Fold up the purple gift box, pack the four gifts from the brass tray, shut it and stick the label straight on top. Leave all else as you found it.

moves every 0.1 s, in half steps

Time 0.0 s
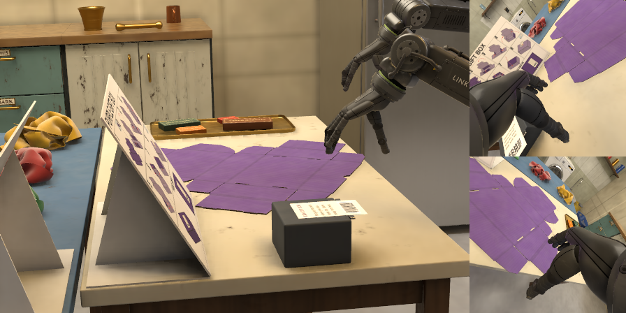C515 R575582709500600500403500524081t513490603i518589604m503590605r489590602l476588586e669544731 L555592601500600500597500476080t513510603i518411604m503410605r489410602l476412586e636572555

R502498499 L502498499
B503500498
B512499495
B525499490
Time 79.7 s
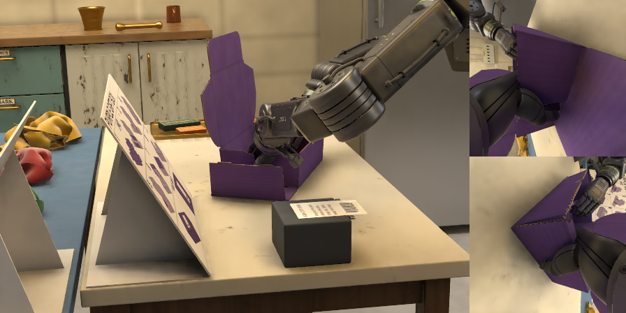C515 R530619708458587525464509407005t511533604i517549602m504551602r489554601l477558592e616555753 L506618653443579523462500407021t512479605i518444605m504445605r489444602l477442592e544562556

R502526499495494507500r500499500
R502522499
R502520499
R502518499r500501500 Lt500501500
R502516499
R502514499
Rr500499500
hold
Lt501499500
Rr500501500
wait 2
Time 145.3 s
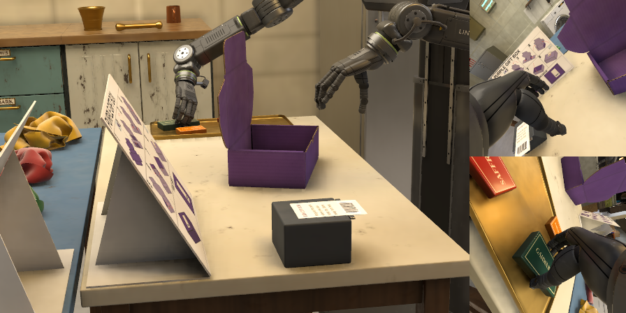C515 R456620797460590482542500409051t513502605i518565605m503566605r490563602l477563591e525543819 L549575617483599498598517511070t512502604i517419605m503419606r490419602l477419589e652548631

Re511526487
R503492501
R503474501e516504514
R506450499500502500500
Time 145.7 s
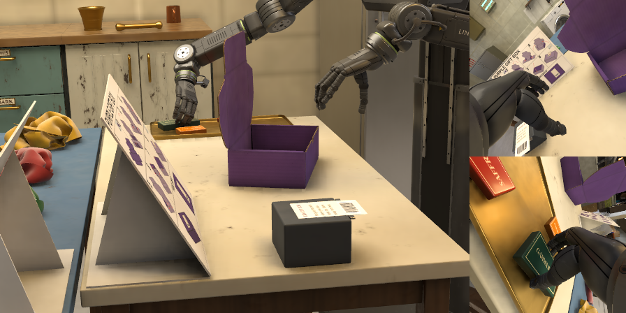C515 R456619797461590482542500409051t513502605i518564605m503566605r490563602l477563591e527546819 L549575617483599498598517511070t512502604i517419605m503419606r490419602l477419589e652549631

R514428493500504500500
R536428479500508500500
R566446454500514500500
R593468433500520500500
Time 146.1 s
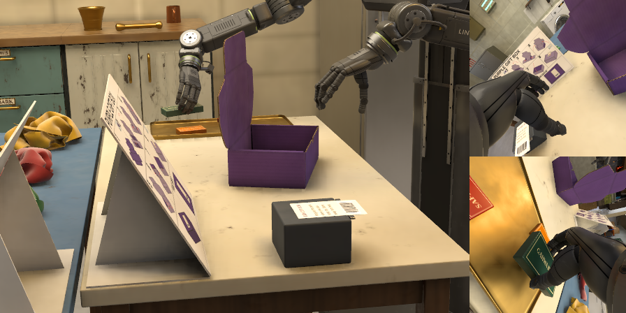C515 R459609795460590484539501408051t513502605i518564605m503566605r490562602l477563591e535540830 L549575618483599498598517511070t512502604i517419605m503419606r490419602l477419589e652548631

R609480420497524499500
R615484417497524499500e558446558
R615486417497524499500e536438547
R616490419498524501500e511432535
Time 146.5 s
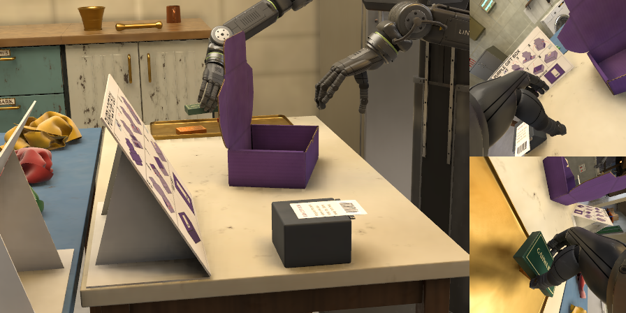C515 R477606782458590490526502403051t513502605i518564605m503566605r490562602l477563591e545531841 L550575618483599498598517511070t512502604i517419605m503419606r490419602l477419589e652548631

R616496419497524499500e508454523
R616498416496524500500e546516510
R615500414495524498500e605590493
R614500415496526500500e645628471
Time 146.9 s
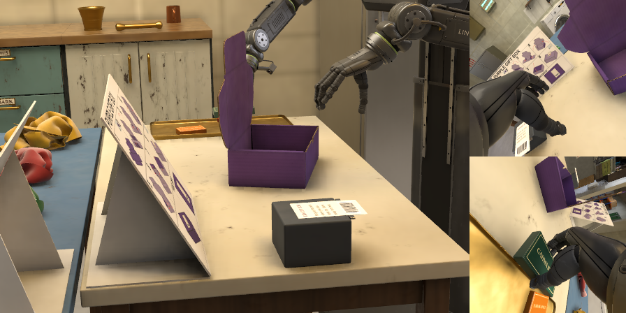C515 R499606767457590497510501400051t513502605i518564605m503566605r490562602l477563591e553531844 L549575617483599498598517511070t512502604i517419605m503419606r490419602l477419589e652549631

R609500420498526501500i499486498m501497500r499498500e657630447
R608500421499526503500e658616426
R608502418498526501500
R603500417498526501500
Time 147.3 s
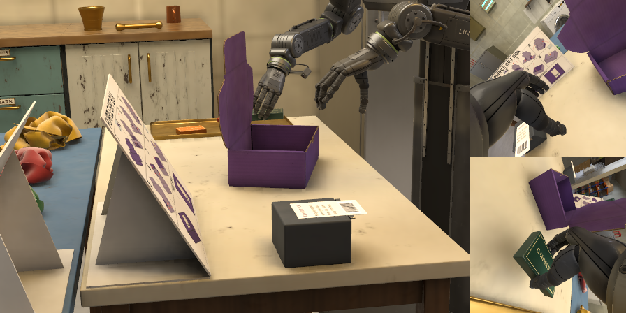C515 R518606753457590502494500400051t513502605i517565606m504566605r489561602l477563591e580552833 L550575617483599498598517511070t512502604i517419605m503419606r490419602l477419589e652549631

R590490412500522500500
R566476407500518500500
R534458396500512500500
R507448388500508500500e486566396
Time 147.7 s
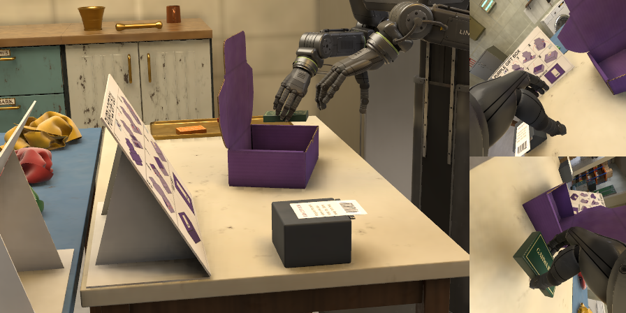C515 R530603737457590507482500402051t513502605i517565606m504566605r489561602l477563591e598563814 L550575617483599498598517511070t512502604i517419605m503419606r490419602l477419589e652549631

R489448384500506500500e432566409
R482458385e400558421
R480476389e396548422
R481488390e392536423
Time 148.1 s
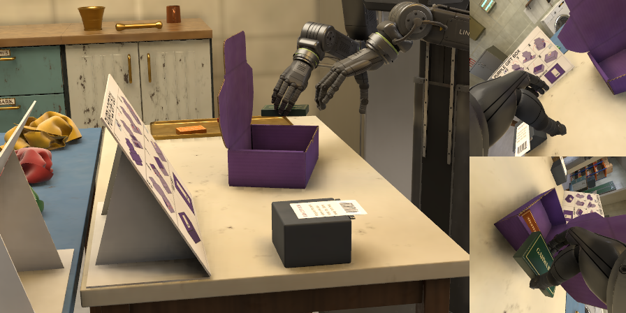C515 R528596717457590509479500402051t513502605i517565606m504566605r489561602l477563591e585574799 L550575617483599498598517511070t512502604i517419605m503419606r490419602l477419589e652548631

R482496392e397528421
R480498393e420518411
R477500392e446512402
R482498406e468506408
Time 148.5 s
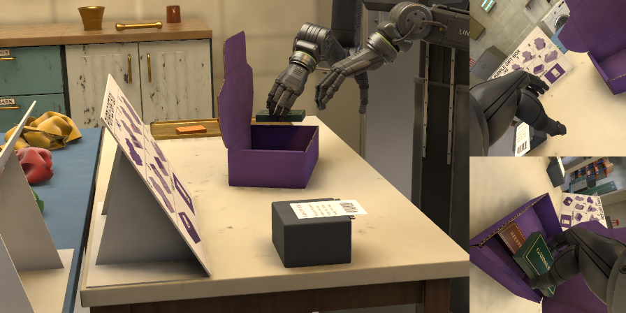C515 R524596698457590510479501402051t513502605i517565606m504566605r489561602l477563591e571578784 L550575617483599498598517511070t512502604i517419605m503419606r490419602l477419589e652549631

R490498438e482502440
hold
hold
hold
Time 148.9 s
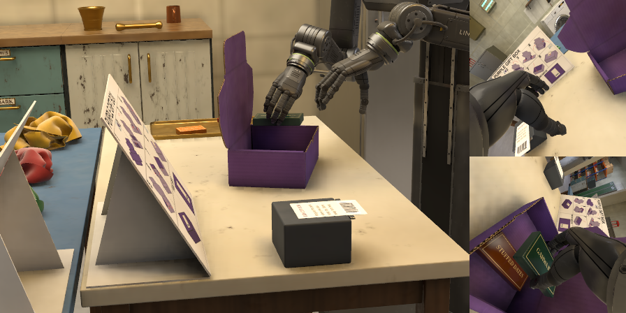C515 R523595690457590509480500402051t513502605i517565606m504566605r489561602l477563591e568578776 L550575617483599498598517511070t512502604i517419605m503419606r490419602l477419589e652548631

hold
hold
hold
R500500504
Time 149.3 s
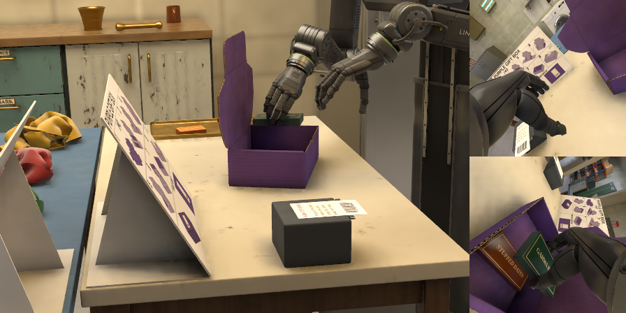C515 R523596690458590509480500402051t513502605i517565606m504566605r489561602l477563591e568578776 L550575617483599498598517511070t512502604i517419605m503419606r490419602l477419589e652549631

R498500505
hold
hold
hold
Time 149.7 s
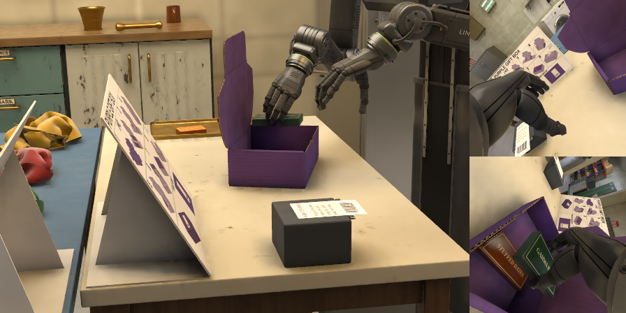C515 R523596691458590509480500402051t513502605i517565606m504566605r489561602l477563591e568578776 L550575617483599498598517511070t512502604i517419605m503419606r490419602l477419589e652549631

R499526503e492500511
R499552503e475498525
R497574504e457494534
R497576504e461494529
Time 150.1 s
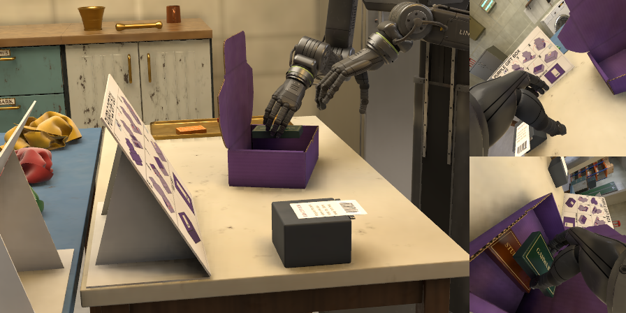C515 R522604691457590509480500402051t513502605i517565606m504566605r489561602l477563591e565578779 L550575617483599498598517511070t512502604i517419605m503419606r490419602l477419589e652549631

R498568505e474496520
R502556504t500514500i500489498m500498499r501499500e482496514
R502540504t500505501i500496500m500499500
R501526502t500499500i500501500m500501500r500501500
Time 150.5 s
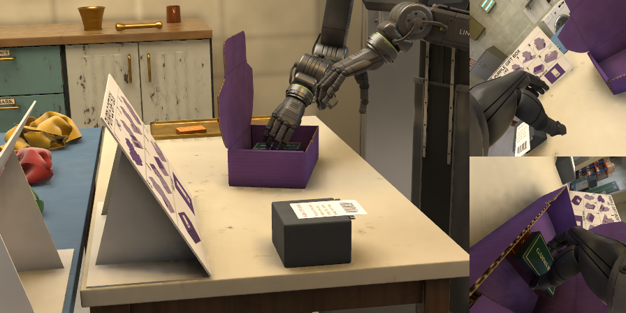C515 R522614691457590509480500402053t513500605i517565606m504566605r490561602l477563591e561577782 L550575617483599498598517511070t512502604i517419605m503419606r490419602l477419589e652548631

R501514502t500499500i500501500m500501500r499502500l500502500
Rt500499500i500502500m500502500r499503500l500503500
Rt500498500i500502500m500503500r500504500l500504500
Rt500495500i500506500m500507500r500508500l500505500
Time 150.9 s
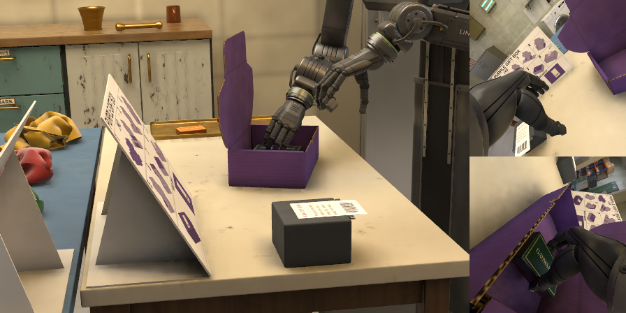C515 R522615691457590509480500402058t513498605i517568606m504569605r489564602l477567592e561577782 L550575617483599498598517511070t512502604i517419605m503419606r490419602l477419589e652548631

Rt500494499i500511500m500512500r501513500l500510500
Ri500511499r501516500l500511499
Rt500499500r501511500
Rt500501500r500505500l500505498
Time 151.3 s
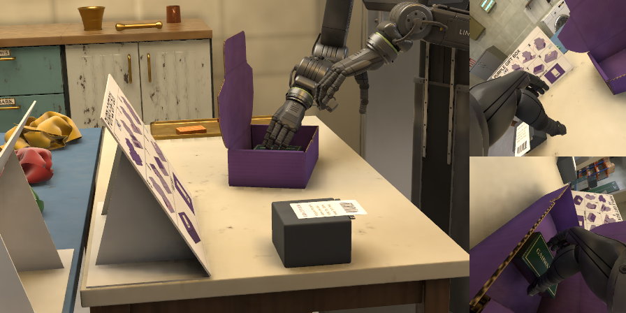C515 R522615691458590509480500402074t513493604i517579605m504580605r490580602l477578590e561577782 L550575617483599498598517511070t512502604i517419605m503419606r490419602l477419589e652548631

Rt500503500i500501500
R499494503t500504500
R499462503t500504500
R500428504t500499500i500504500m500504500r500504500l499505498
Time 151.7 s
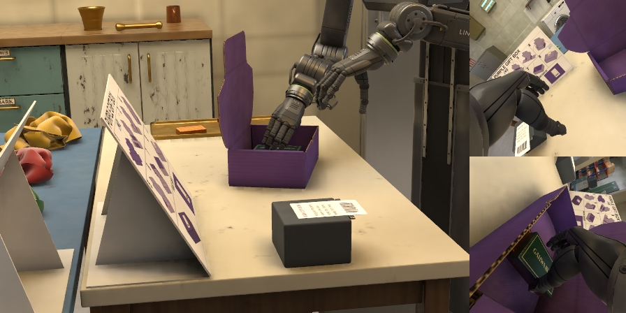C515 R522612691458590509480500402070t513498605i517580605m504580605r489581602l477580590e561577782 L550575617483599498598517511070t512502604i517419605m503419606r490419602l477419589e652548631

R501402506t500492499i500508500m500510500r500509500l500506497
R502400517500506500500r500509500l500506497
R506420551500518500500i500505499l500505497
R510444587501534502500e552504538
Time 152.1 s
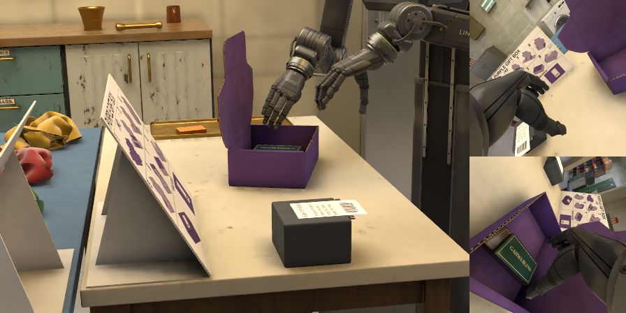C515 R523597695458590511474500403081t513490603i518588604m504590605r489590602l477586587e560576783 L550575617483599498598517511070t512502604i517419605m503419606r490419602l477419589e652548631

R514464617501542502500e584502553
R515474628503548501500l499502499e596498558
R516484629503548501500e612490554
R515492628503550501500e607480557
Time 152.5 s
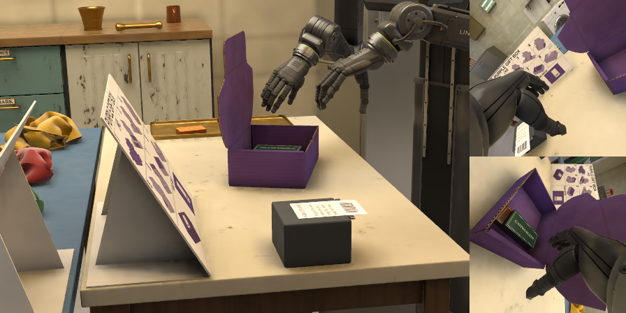C515 R525592716462590521450499413081t513489603i518589604m504590605r489590602l477587586e575576792 L550575617483599498598517511070t512502604i517419605m503419606r490419602l477419589e652549631

R514498630503550501500e598472562
R512500629503548501500e595466556
R499502623503544501500e590466543
R480506612503540501500
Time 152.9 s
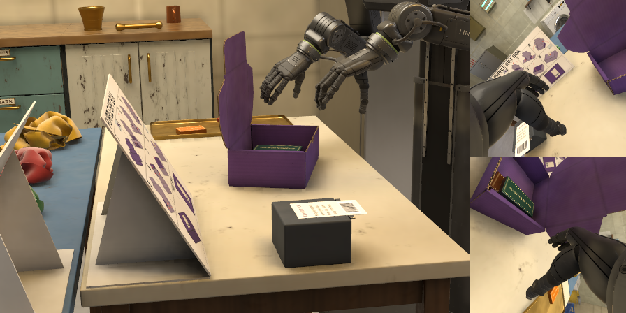C515 R526592737470590530429500430081t513489603i518589604m504590605r489590602l476588586e591571802 L550575617483599498598517511070t512502604i517419605m503419606r490419602l477419589e652549631

R445510597503534501500
R413514580503526501500
R390516569503522501500e452514498
R383516566501520502500e452520482
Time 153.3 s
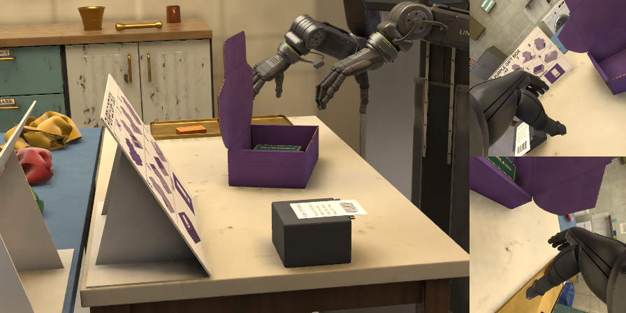C515 R512595751475590536419501442081t513489603i518589604m504590605r489590602l476588586e590570805 L550575617483599498598517511070t512502604i517419605m503419606r490419602l477419589e652548631

R381516565501518502500e447518480
R382516564501518502500
R382516564501518502500
R382516564501518502500
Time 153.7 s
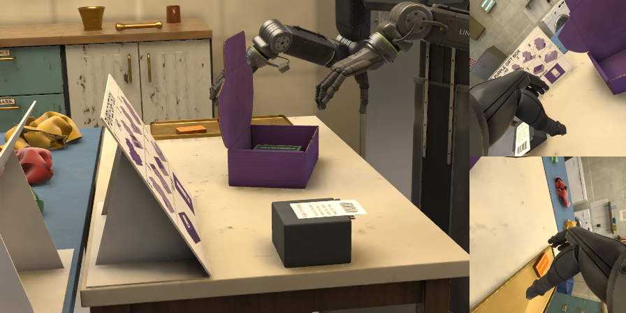C515 R492598761479590539413501451081t513489603i518589604m504590605r489590602l476588586e580573802 L550575617483599498598517511070t512502604i517419605m503419606r490419602l477419589e652548631

R381516565501518502500
R382516564499518503500
R382516564498518501500
R389514560499518503500
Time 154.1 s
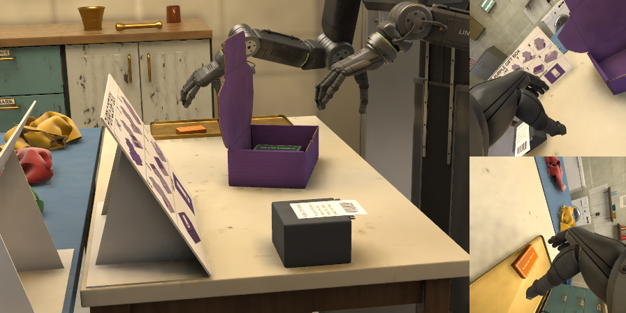C515 R472601772483590540408501460081t513489603i518589604m504590605r489590602l476588586e566573801 L550575617483599498598517511070t512502604i517419605m503419606r490419602l477419589e652548631

R421510544
R458504524
hold
hold
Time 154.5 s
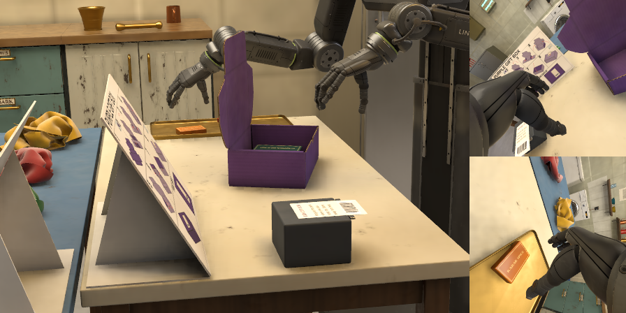C515 R464602776484590541407500464081t513489603i518589604m504590605r489590602l476588586e559572801 L549575617483599498598517511070t512502604i517419605m503419606r490419602l477419589e652548631

R501498502500500500500
R501500502
hold
hold
hold
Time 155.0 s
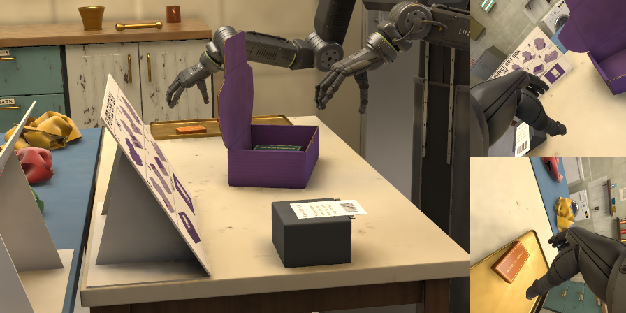C515 R464602776484590541407500464081t513489603i518589604m504590605r489590602l476588586e558572801 L550575617483599498598517511070t512502604i517419605m503419606r490419602l477419589e652548631

hold
R503504501500502500500
R504524498500506500500
R504548495500510500500
R505564493500510500500
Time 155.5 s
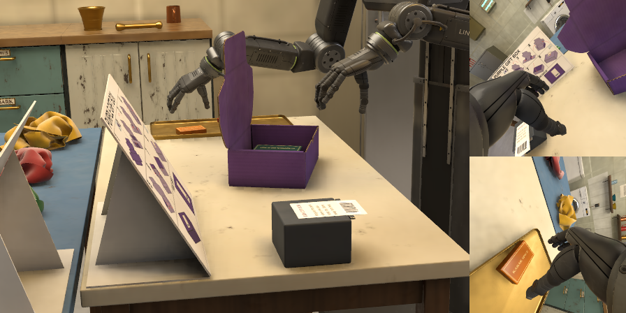C515 R465607776486590542405500467081t513489603i518589604m504590605r489590602l476588586e559573799 L550575617483599498598517511070t512502604i517419605m503419606r490419602l477419589e652548631

R505568493500508500500
R504562495500506500500
R504554498
R503542501
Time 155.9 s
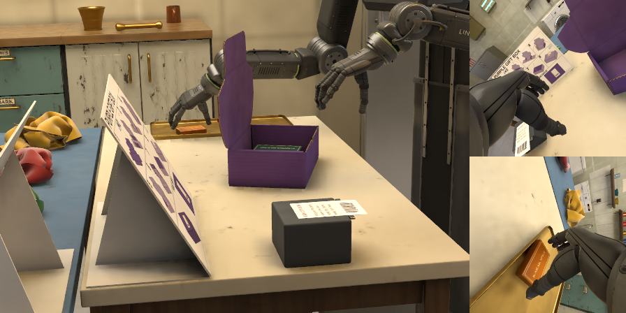C515 R465617775487590542404500471081t513489603i518589604m504590605r489590602l476588586e561575795 L550575617483599498598517511070t512502604i517419605m503419606r490419602l477419589e652548631

R503532501
R501520502
hold
R501502502
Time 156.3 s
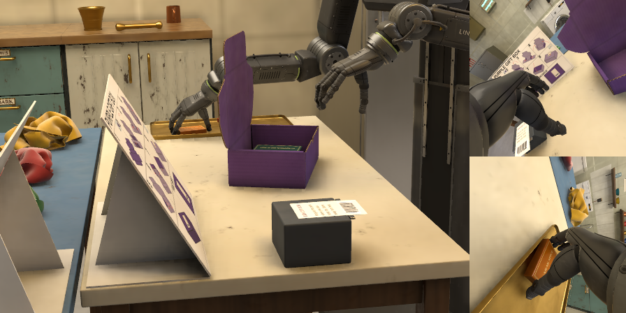C515 R465621775487590542404500471081t513489603i518589604m504590605r489590602l476588586e561575794 L550575617483599498598517511070t512502604i517419605m503419606r490419602l477419589e652548631

Rt500507501i500494501m500497500r500497500l500498501
Rt500510501i500492501m500495500r500495500l500497502
Ri500492501m500495500
Rt500506500i500494500m500495500r500496500
Rt500501500i500499500m500495500r500496500l500497502
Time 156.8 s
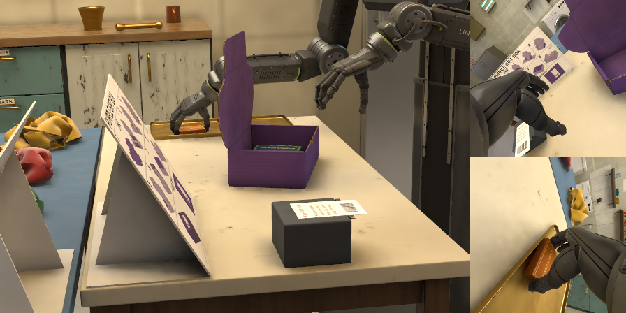C515 R465620775487590542404500471074t513497604i517583605m504585605r489585602l476585587e561575794 L550575617483599498598517511070t512502604i517419605m503419606r490419602l477419589e652548631

Rm500495500r500496500l500496502
Rt499508501i500495501m500499500r500493500l500493503
Rt499517501i500490502m500498501
Rt500526500i500486502m500496501
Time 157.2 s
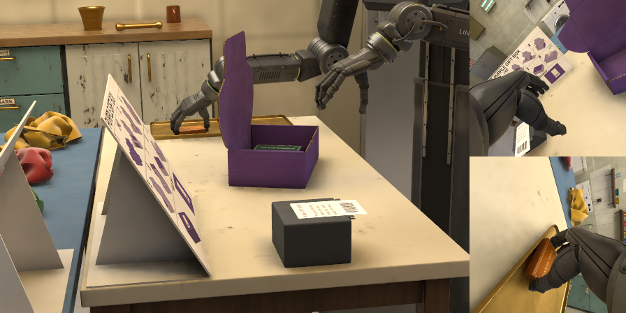C515 R465620775487590542404500471072t513499604i517582605m504584605r489579602l476578590e561575794 L550575617483599498598517511070t512502604i517419605m503419606r490419602l477419589e652548631

Rt501525499i500485501m500493500r500498500
Ri500485501
Rr500498500
hold
Rr501497500
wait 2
R501480502
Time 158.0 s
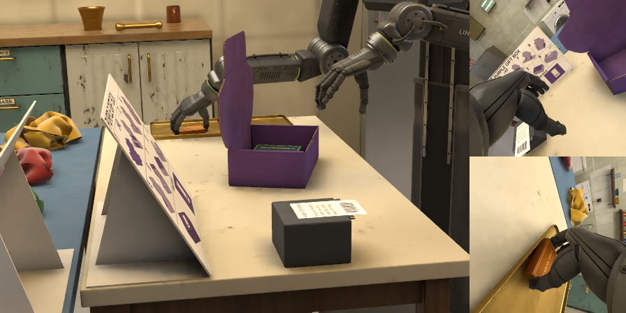C515 R465620775487590542404500471070t513500604i517582605m504583605r489578602l476578591e561575794 L550575617483599498598517511070t512502604i517419605m503419606r490419602l477419589e652548631

R501458502
R504428500
R513412495500498500500
R543412479500492500500
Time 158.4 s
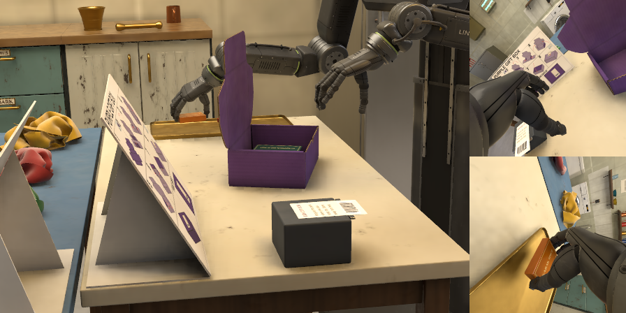C515 R466611774487590542405500470070t513500604i518582605m504583605r490578602l476578591e561574796 L549575617483599498598517511070t512502604i517419605m503419606r490419602l477419589e652548631

R574424465500482500500
R599434452500476500500
R608438448500474500500
R612446446500474500500
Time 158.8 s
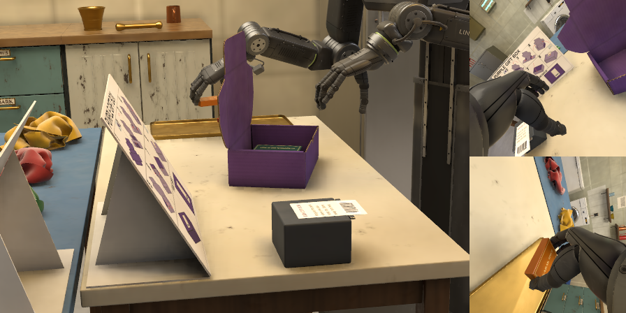C515 R482597766481590540410499457070t513500604i518582605m504583605r490578602l476578591e570574800 L550575617483599498598517511070t512502604i517419605m503419606r490419602l477419589e652548631

R613454445501474497500e561492522
R617472443501474497500e566490522
R619486442499472498500
R623496442499472498500
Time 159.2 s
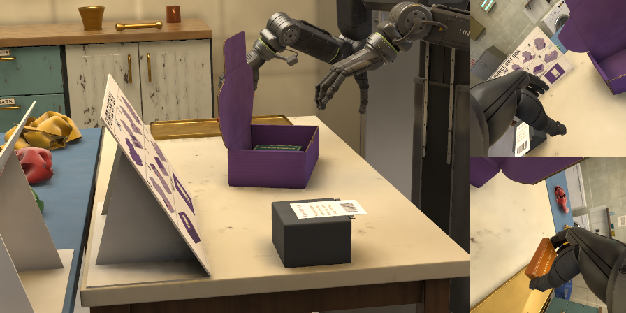C515 R502592756475590537417500444070t513500604i518582605m504583605r490578602l476578591e581572803 L550575617483599498598517511070t512502604i517419605m503419606r490419602l477419589e652548631

R623498442499470498500
R622500440499470498500
R619502438499470498500
R593502428499472498500
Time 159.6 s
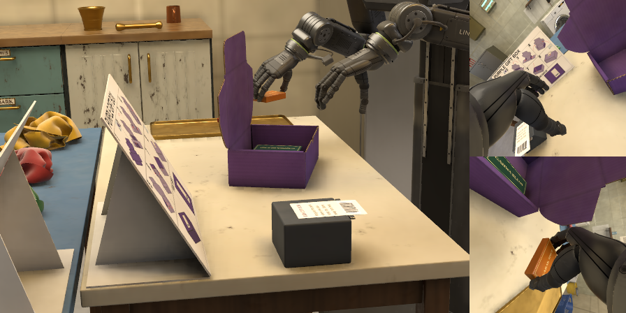C515 R522592745469590532429500430070t513500604i518582605m504583605r490578602l476578591e595569806 L550575617483599498598517511070t512502604i517419605m503419606r490419602l477419589e652549631

R563502417499474498500
R527504405499474498500
R502504397500476500500
R489504393498476501500
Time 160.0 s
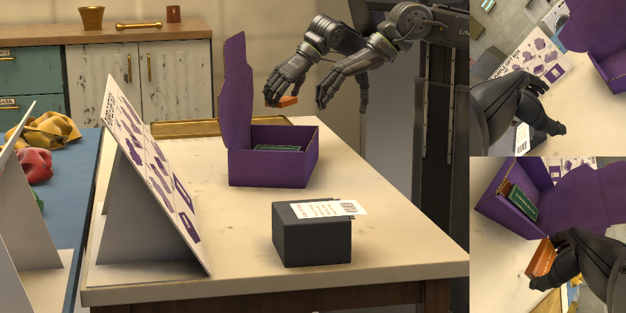C515 R526593729465589528439501421070t513500604i518582605m504583605r490578602l476578591e595571798 L550575617483599498598517511070t512502604i517419605m503419606r490419602l477419589e652549631

R485504390497476499500
R485504390497474499500
R485504390497474499500
R484504391498474501500
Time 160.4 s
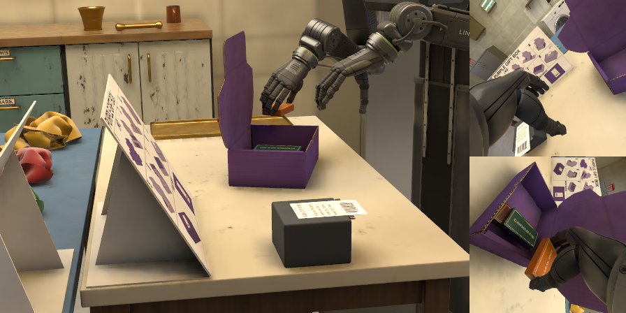C515 R524594710462590522451501413070t513500604i518582605m504583605r490578602l476578591e586576785 L550575617483599498598517511070t512502604i517419605m503419606r490419602l477419589e652549631

R485504390497476499500
R485504390497476499500
R485504390497474499500e420502434
R484504391498474501500e416498435
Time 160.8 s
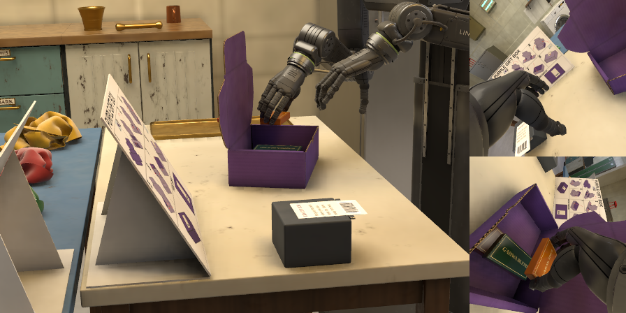C515 R521595691459590516464501407070t513500604i518582605m504583605r490578602l476578591e576578772 L550575617483599498598517511070t512502604i517419605m503419606r490419602l477419589e652549631

R484502391498474501500e408490440
R484502391498476501500e408482437
R485502397497476499500e404476442
R488502430e428480461
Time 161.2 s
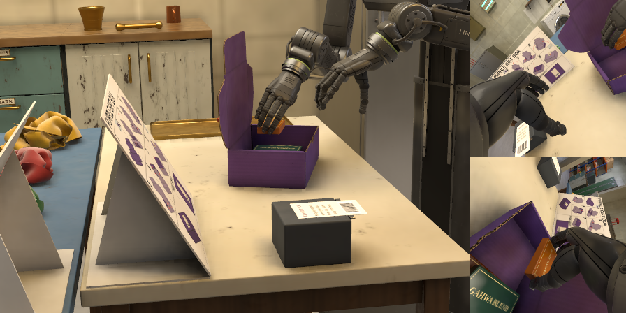C515 R518596672457590511477501403070t513500604i518582605m504583605r490578602l476578591e561575761 L550575617483599498598517511070t512502604i517419605m503419606r490419602l477419589e652548631

hold
hold
hold
R501498502
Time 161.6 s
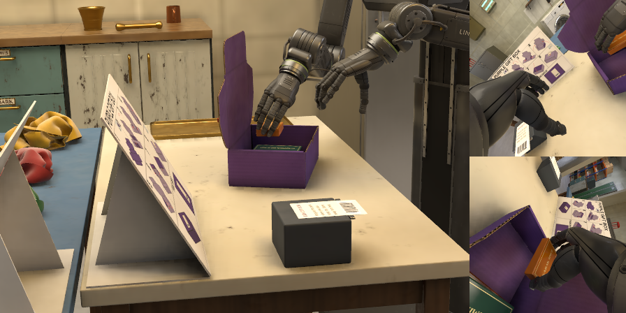C515 R518596670457590509479500402070t513500604i518582605m504583605r490578602l476578591e556574759 L550575617483599498598517511070t512502604i517419605m503419606r490419602l477419589e652548631

hold
hold
R501530502
R503560501
R504584503e490502515
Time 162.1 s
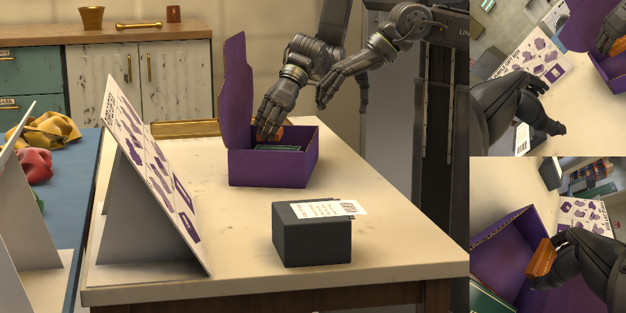C515 R518600670457590509479500402070t513500604i518582605m504583605r490578602l476578591e557574760 L550575617483599498598517511070t512502604i517419605m503419606r490419602l477419589e652548631

R504590503e483500516
R502586504
R499578503t500517500i500489501m500495500
R501560502500498500500t500506500i500496500m500498500r500499500
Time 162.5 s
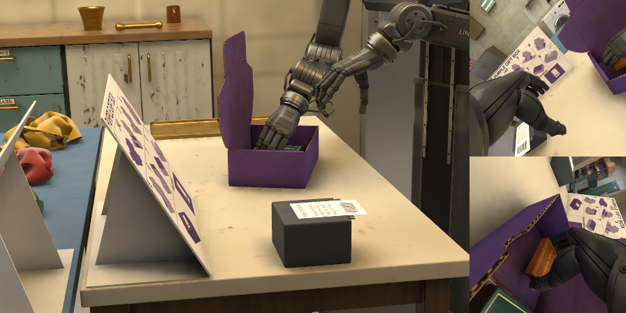C515 R518615670457590509479500402070t513500604i518582605m504583605r490578602l476578591e555574762 L550575617483599498598517511070t512502604i517419605m503419606r490419602l477419589e652549631

R502542504t500499500i500501500m500501500r500501500l500501500
R502522504t500499500i500502500m500502500r500502500
Rt500499500i500502500m500502500r500503500l500502499
R501502502t500498500i500502500m500502500r500503500l500502499
